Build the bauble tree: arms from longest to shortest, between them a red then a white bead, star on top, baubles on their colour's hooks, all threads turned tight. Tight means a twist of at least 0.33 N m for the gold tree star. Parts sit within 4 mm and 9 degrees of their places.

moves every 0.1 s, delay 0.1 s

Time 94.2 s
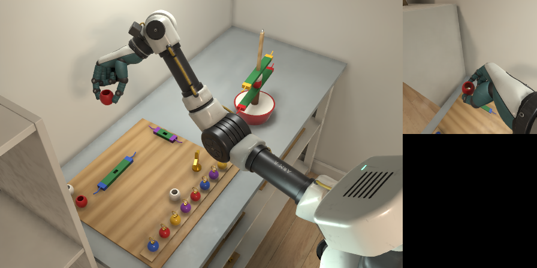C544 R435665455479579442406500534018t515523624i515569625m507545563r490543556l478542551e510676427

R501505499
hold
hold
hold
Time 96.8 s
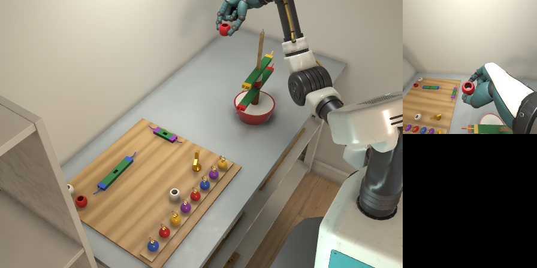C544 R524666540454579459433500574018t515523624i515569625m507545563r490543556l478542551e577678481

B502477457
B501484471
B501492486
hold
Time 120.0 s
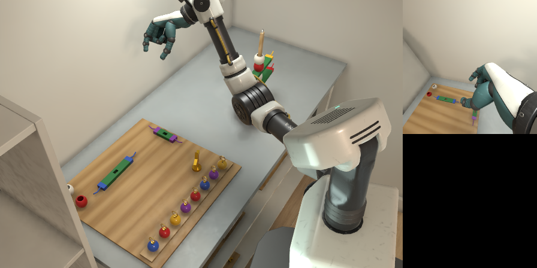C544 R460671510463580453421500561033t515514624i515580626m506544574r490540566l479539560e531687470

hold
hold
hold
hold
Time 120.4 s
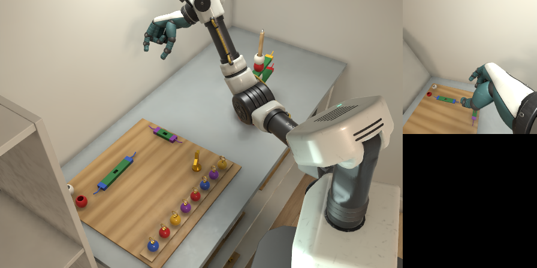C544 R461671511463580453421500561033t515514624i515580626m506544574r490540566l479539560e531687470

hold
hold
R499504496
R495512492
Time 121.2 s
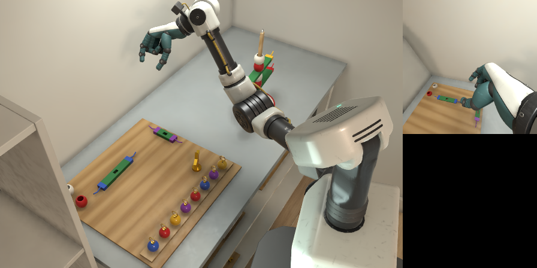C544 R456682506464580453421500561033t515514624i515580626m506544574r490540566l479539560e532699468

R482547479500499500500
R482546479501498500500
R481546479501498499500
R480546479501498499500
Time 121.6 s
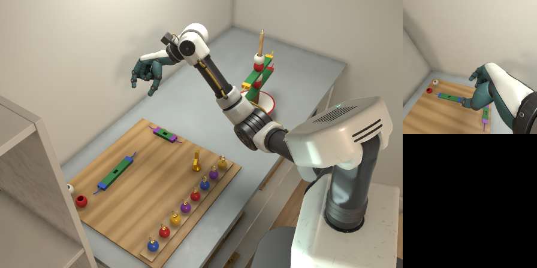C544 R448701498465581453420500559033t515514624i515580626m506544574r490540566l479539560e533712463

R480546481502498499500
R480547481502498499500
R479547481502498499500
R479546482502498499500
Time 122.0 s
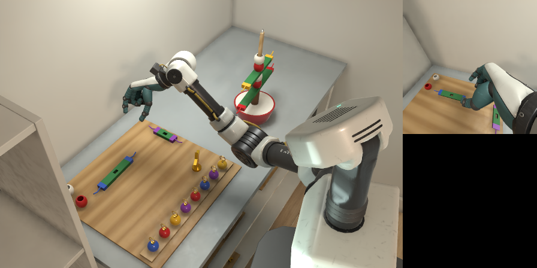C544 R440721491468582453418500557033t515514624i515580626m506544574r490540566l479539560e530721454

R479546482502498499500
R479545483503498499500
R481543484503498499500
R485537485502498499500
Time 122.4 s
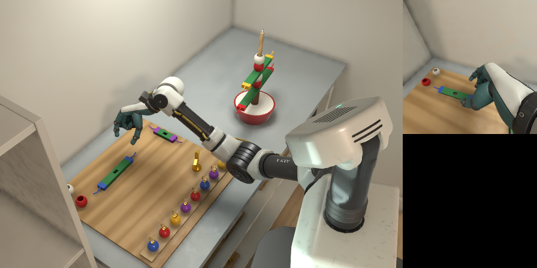C544 R431740485471584455416500554033t515514624i515580626m506544574r490540566l479539560e526727446

R490527488
R495517492
R498507495
hold
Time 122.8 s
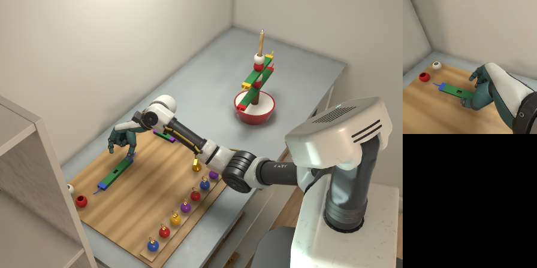C544 R427751481472585455415500553033t515514624i515580626m506544574r490540566l479539560e524729442

hold
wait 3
R501497500
hold
hold
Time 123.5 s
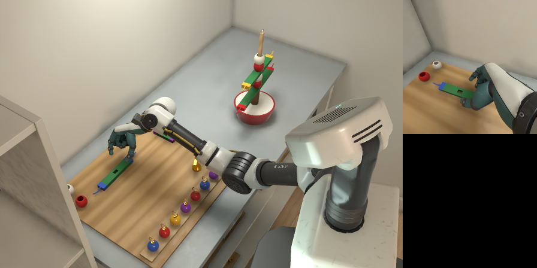C544 R427751481472585455415500553033t515514624i515580626m506544574r490540566l479539560e524728442

hold
R498502494t500504500i500496500
R495507490i500495500l500500499
R492515485i500496500l501500500
R491519484501500500500t500504500i501496500
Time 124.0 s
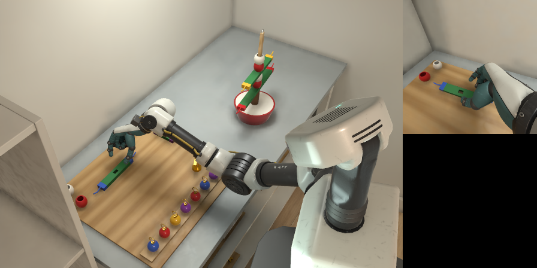C544 R426753479472585455415500553028t515517624i515576626m506544574r490540566l478539559e523729440

R494521488t500501500i500499500
R497520493
R500517498i500501500
R501512499
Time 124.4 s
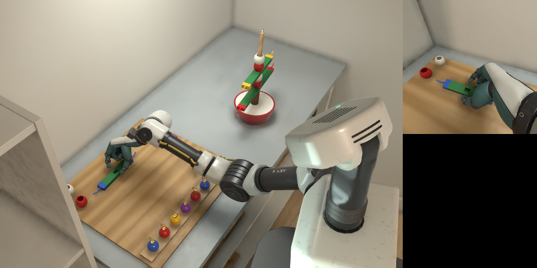C544 R424762475472585455415500553025t515519624i515575626m506544574r490540566l479539559e523731436

R501505499
hold
hold
Rt499505500i499494500
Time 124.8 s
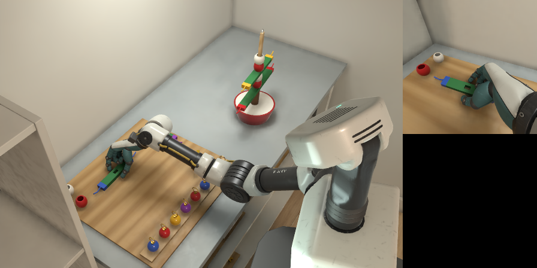C544 R424764475472585456415500553026t516519624i515575626m506544574r490540566l479539559e523731436

hold
Ri500494500
Rt499504500i500493499
Rt499504500i500493499
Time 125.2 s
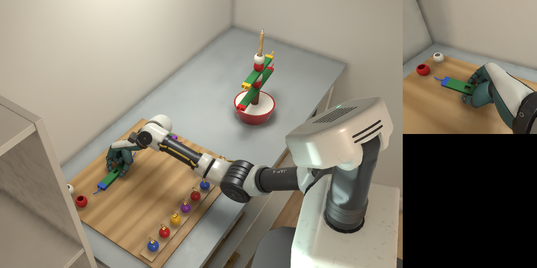C544 R424764475472585456415499553019t516523624i515569626m506544574r490540566l479539559e523731436

Ri500494500
Rt499505500i500496500
Rt499505500i500498500
Rt500508498i501493498
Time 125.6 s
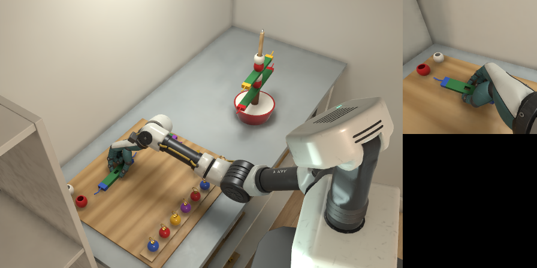C544 R424764475472585456415500553015t516524625i515565626m506544574r490540566l479539559e523731436

Rt501521494i503480493m500500498r500500498l500500498
Rt502533487i506468486m500500497r500500497
Rt503535485i507466483m500500497l500500497
R501496498t503536485i507466483m500500497r500500497
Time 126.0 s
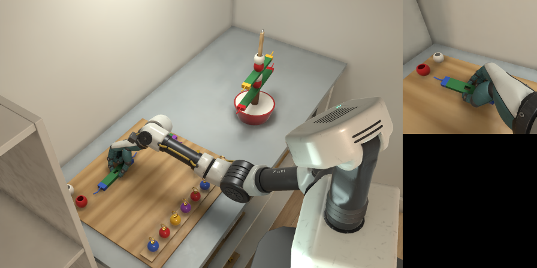C544 R424764475472585456415500553012t516527624i515563625m506544571r490540563l479539557e523731436

R501489498m500500497r500500497l501500498
R501477498t502532487i506468485m500500497l501501498
R501464499500499500500t501524492i505475491m500500497r500500497l501501498
R504454500500497500500t500516496i503483495m500500497l500500498
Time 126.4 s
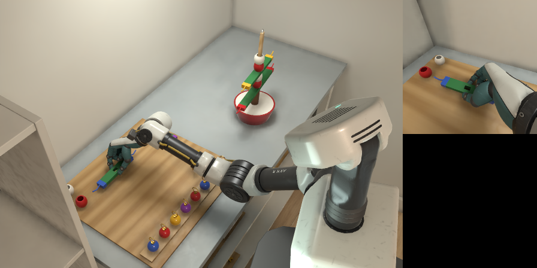C544 R424757475472585455415500553011t516527624i519564626m506544568r490540560l479540555e522731437

R507447501500495500500m500500497r500501497l500500498
R509443502500493500500t506515496i494482493m500500497l500500498
R510443502500492500500t507519495m500500497r500501498
R512442502500492500500t505523493i502478492m500501498l500501499
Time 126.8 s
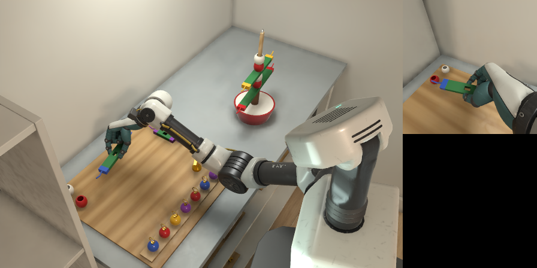C544 R427736476476585453411500546013t516526625i516563626m507544564r490541557l479540552e521724443

R513444502500492500500t503521493i502480492r499501498l500501499
R514443502500492500500t501517495i502484494m500501499
R515443502500492500500r499501499l500501499
R516444503500492500500r500501499
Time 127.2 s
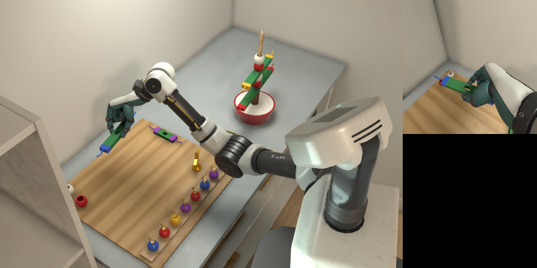C544 R432714477481585451407500536013t517526624i515563625m507545562r490542556l478541551e519715449

R515444503500492500500
R513444502500492500500
R510443501500493500500
R507443500500492500500
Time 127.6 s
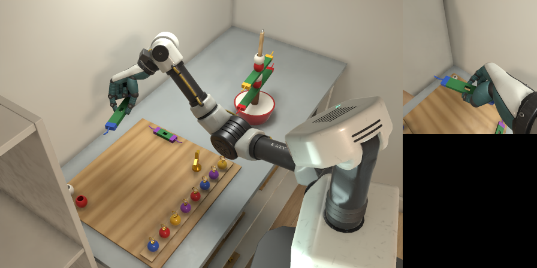C544 R438693479486585449403500526013t517526624i515564625m507545562r490543555l478542551e515700454

R505442499500492500500
R503445498500492500500
R502449499500493500500
R501464499500495500500
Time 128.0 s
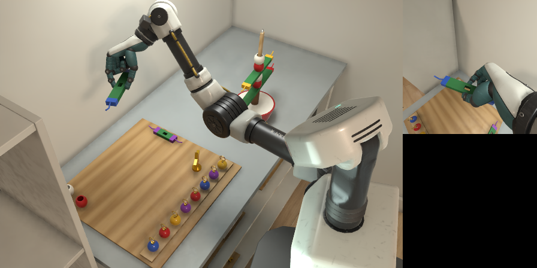C544 R439671479492585448401500515013t517526624i515564625m507545562r490543555l478542551e510678454

hold
R501497498500499500500
hold
hold
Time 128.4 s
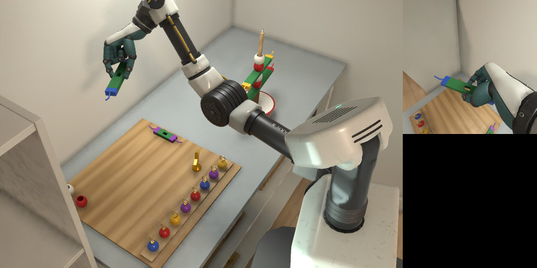C544 R439668479493585447401500513013t517526624i515564625m507545562r490543555l478542551e510673454

hold
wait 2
Rt500517496i503483495
R501499497
hold
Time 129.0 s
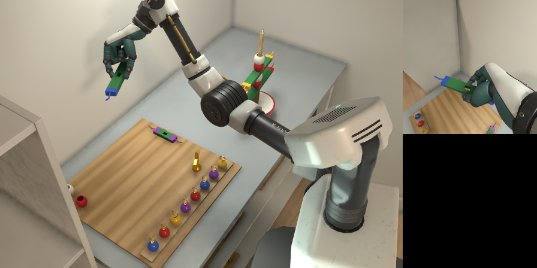C544 R439668479493585447401500513013t517526624i515564625m507545562r490543555l478542551e510673454

hold
hold
hold
B498496496
B495490490
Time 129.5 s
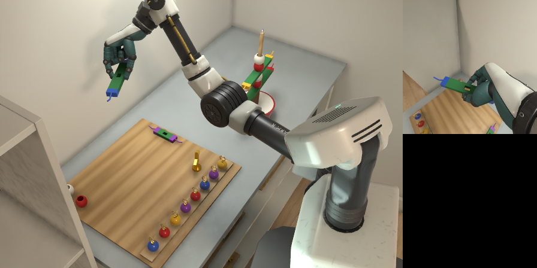C544 R439668479493585447401500513013t516526625i516564626m507545562r490543555l478542551e511674454

B492483483
B489476476
B486469469
B483464464
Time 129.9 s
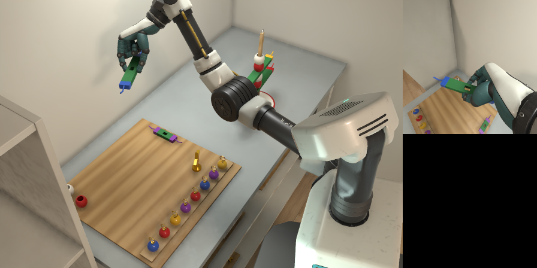C544 R453668491490585448402500518013t516526625i516564626m507545562r490543555l478542551e525674465

B481461460
B479459457
B479457455
B478456455
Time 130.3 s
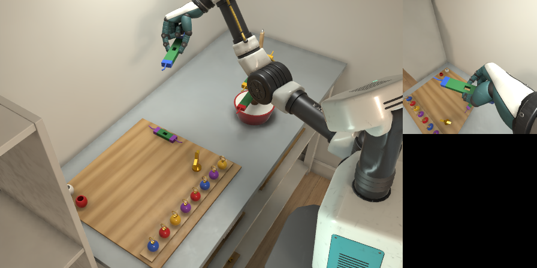C544 R484668517484585449405500530013t516526625i516564626m507545562r490543555l478542551e553674482

B479457457
B480459458
B482463461
B484468467
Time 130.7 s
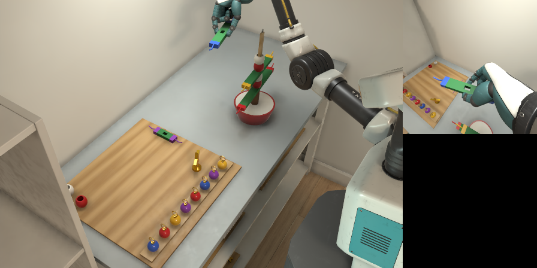C544 R520668539478585452409500542013t516526625i516564626m507545562r490543555l478542551e583674495

B487473473
B490479479
B494487486
B497494493
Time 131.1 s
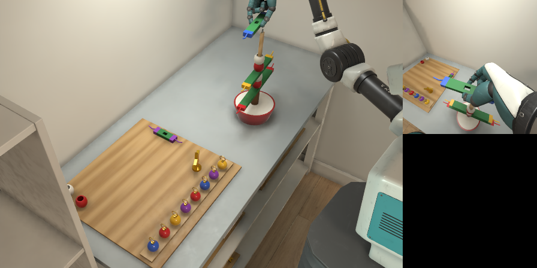C544 R543668549474585454412500548013t516526625i516564626m507545562r490543555l478542551e600674500

hold
hold
hold
hold
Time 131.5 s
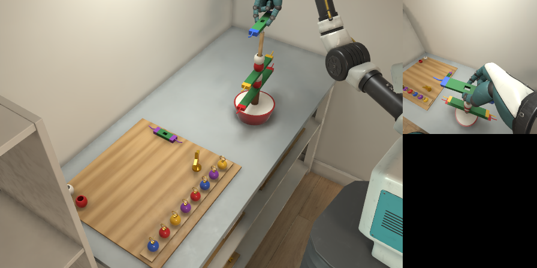C544 R544668550474585454413500549013t516526625i516564626m507545562r490543555l478542551e600673500

R505504502
R505510504501500500500
R504514504
R502513501
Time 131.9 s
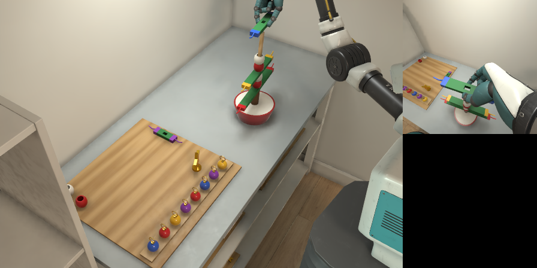C544 R546671552474585454413500549013t516526625i516564626m507545562r490543555l478542551e602676501

R501511499
R501507498
R501504498
R501503498
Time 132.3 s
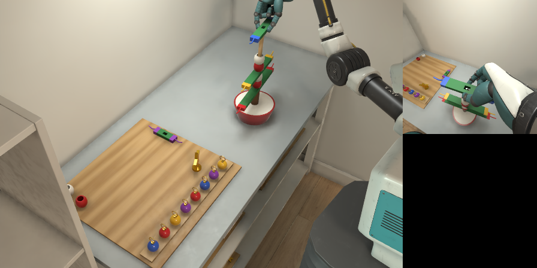C544 R546675552474585454413500549013t516526625i516564626m507545562r490543555l478542551e603680501

R500503498
R500504498
Rt501518494i502481493r500501500
Rt501522493i503477491
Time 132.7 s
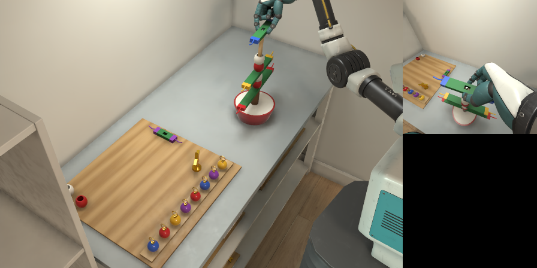C544 R546677552474585454413499549013t516527625i516564626m507545562r490543555l478542551e603681501

Rt502525491i505474489
Rt502529489i505471487
Rt503532487i506468485
R501499498501500500500t502528490i505472488
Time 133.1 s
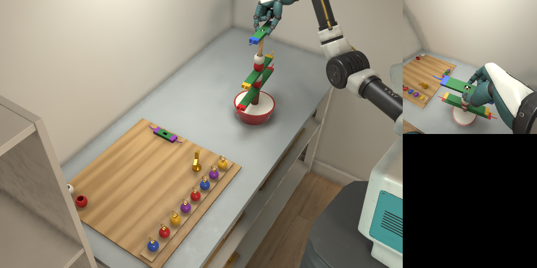C544 R546677552474585454413500549012t516527624i516564626m507545562r490543556l478542551e603682501

R501499497502500499500t501519494i502479492
R500500497503500499500t501517495i502481493
R500501497504499498500t500514496i501484495
R500506497t500512497i501486496
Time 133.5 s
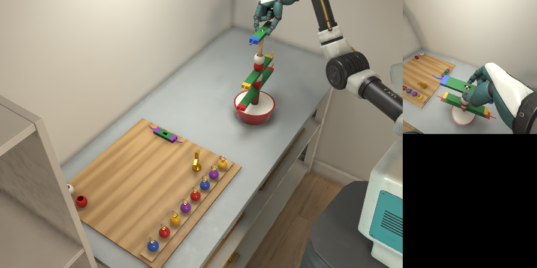C544 R546678552475587457413499549013t517527624i516564626m507545562r490543556l478542551e603683501

R500513498502500499500t500507499i501491498
R501523498
R501529498t500506499i501492498m500500501
R501531498t500505499i501494498m500499502r500499502l500499501
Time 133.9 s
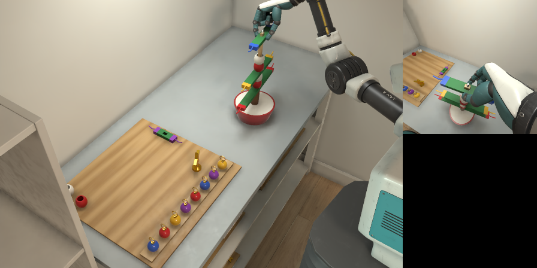C544 R546685552476588459413499549014t516526625i515565626m507545562r490543556l478542551e604690501

R501529498i501493498m500499503l501499502
R501523498t500506499i501492498
R501516498i501491498
R502509498
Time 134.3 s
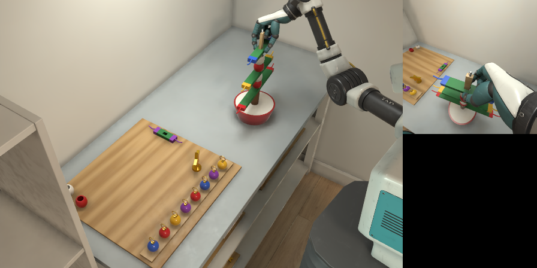C544 R546696552476588459413499549013t516526625i515565626m507544565r490542558l479541552e607698500

Rt500506498m500501500
Rl500501499
hold
hold
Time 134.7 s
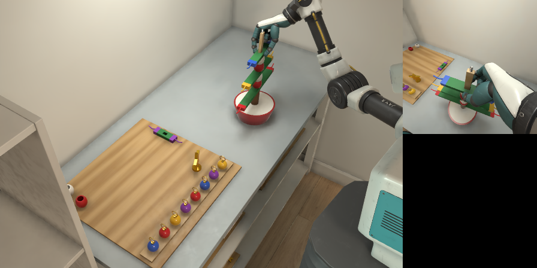C544 R546698552476588459413499549013t516527624i515566626m507545565r490542558l479541552e607699500

R501498498t500504499i501493498
Rt500501500i500498500
Rt500499500i500501500
Rt500497500i500503500
Rt500495500i500505500
Rt499488500i500515499m500500502r500498503l501498503
Ri500513499m500499506r500497504l500499503
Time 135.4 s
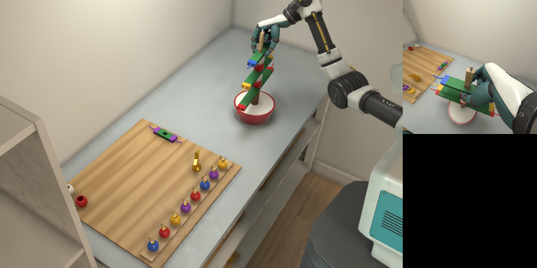C544 R546698552476588459413499549020t516523624i515571626m507545565r490542558l478542552e607699500

Ri500507499m500500506r500497504l500498506
Rm500500505r500500505
Rm500499504l500499504
Rr500501503
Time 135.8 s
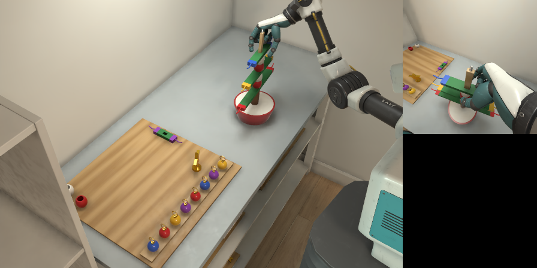C544 R546698552476588459413499549033t515514624i515581625m507545571r490540563l478539558e607699500

hold
R501497499r500500501
R503493503
R507487509
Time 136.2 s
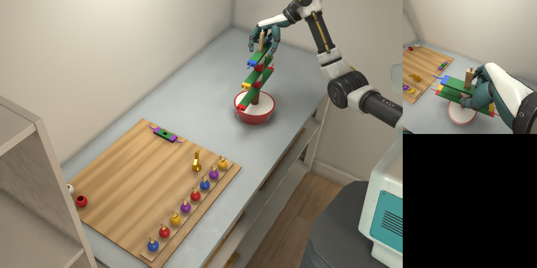C544 R546697552476588459413499549033t515514624i515580625m507543574r490540566l478539559e607698500

R511480515500502501500
R514476519500505503500
R512478521501508504500
R509484522501511505500
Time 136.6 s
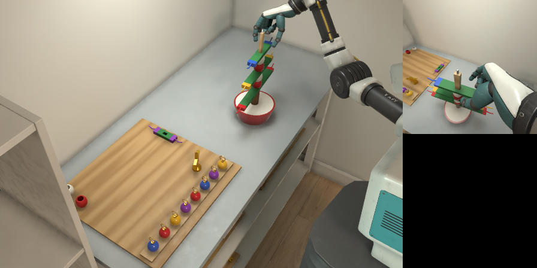C544 R551690560471587460416496553033t515514624i515580625m507543574r490540566l478539559e609690503

R504489527503513506500
R500493532504513506500
R498495528504511504500
R497498519503507502500
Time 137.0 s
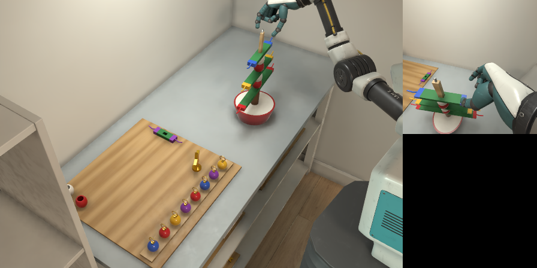C544 R551687573459586469426488566033t515514624i515580625m507543574r490540566l478539559e610685504

R498499508502504501500
R499499502
hold
hold
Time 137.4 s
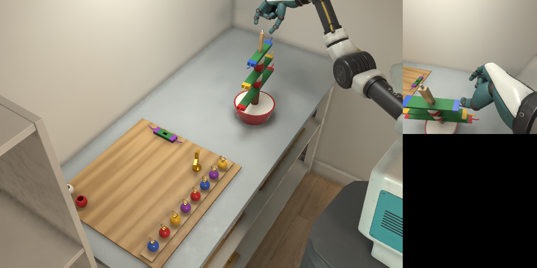C544 R550687576457586472429487569033t515514624i515580625m507543574r490540566l478539559e609683503

hold
R500498497 B501503503
B503510513
B506521527
B509532541
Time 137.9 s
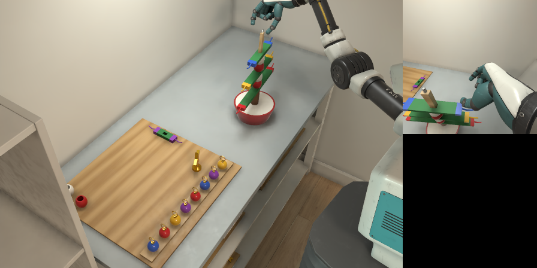C544 R541687572458585470426486566033t515514624i515580625m507543574r490540566l478539559e601684501

B512542552
B514551563
B516557571
B516560576
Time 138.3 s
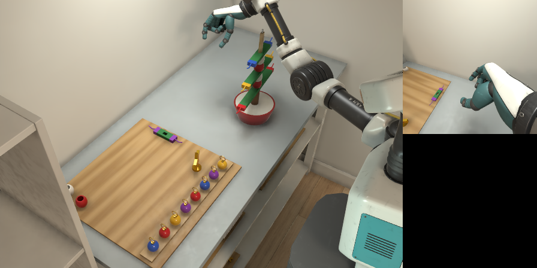C544 R491687543464586463416487552033t515514624i515580625m507543574r490540566l478539559e564684485

B516562578
B515561576
B515559574
B514553567
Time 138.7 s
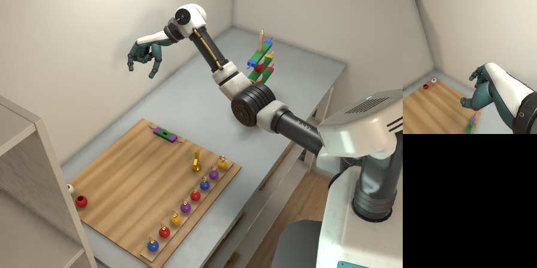C544 R438687497473586456406487532033t515514624i515580625m507543574r490540566l478539559e522684457

B512545557
B510536545
B507525533
B504514519
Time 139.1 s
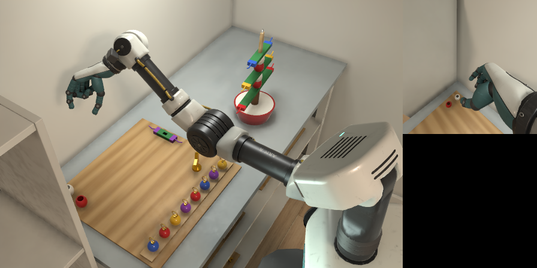C544 R410687462479586453403487519033t515514624i515580625m507543574r490540566l478539559e499684434

hold
hold
hold
hold
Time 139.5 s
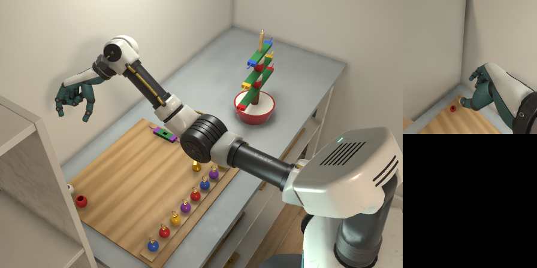C544 R409687461480586453402487518033t515514624i515580625m507543574r490540566l478539559e497683432

hold
hold
hold
hold
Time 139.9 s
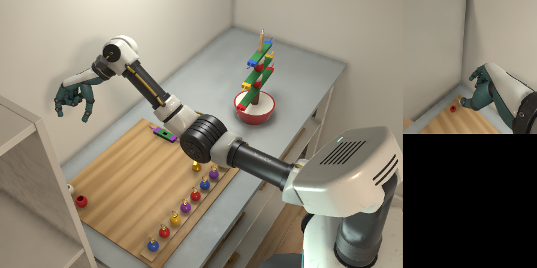C544 R408687459480586453402487517033t515514624i515580625m507543574r490540566l478539559e497684432

R502498499
hold
hold
R503505497499503500500
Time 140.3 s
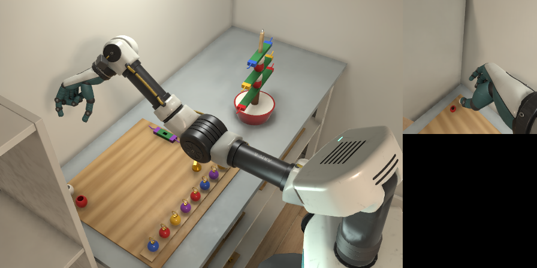C544 R408687460480586453402487518033t515514624i515580625m507543574r490540566l478539559e497683432

R504513496499506500500
R507530495497511499500
R509541492496515499500
R509552490495518499500
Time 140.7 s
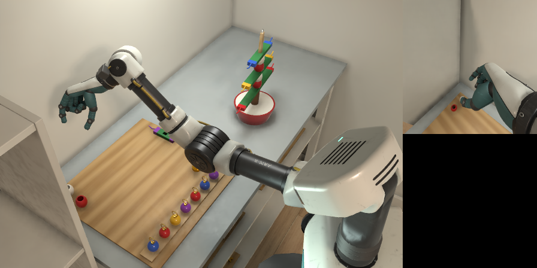C544 R410698458474584453406488531033t515514624i515580625m507543574r490540566l478539559e502701433

R507556489495519499500
R504558489495519498500
R502559489494519498500
R499558489494520499500
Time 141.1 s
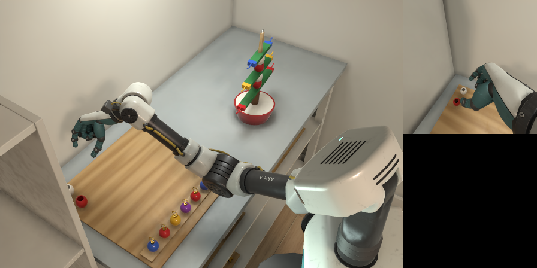C544 R411721454464582456417493556033t515514624i515580625m507543574r490540566l478539559e512722429

R498558489494519499500
R496554489495516499500
R495547490496513499500
R494535491497508499500
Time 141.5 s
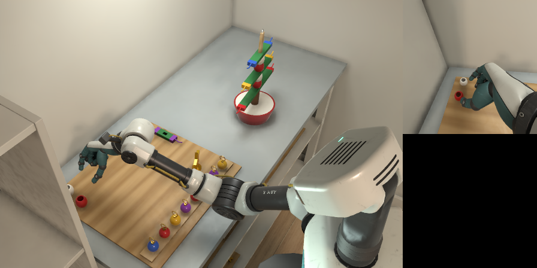C544 R409743451455579459432499573033t515514624i515580625m507543574r490540566l478539559e517734419

R494521493
R497508496
hold
hold
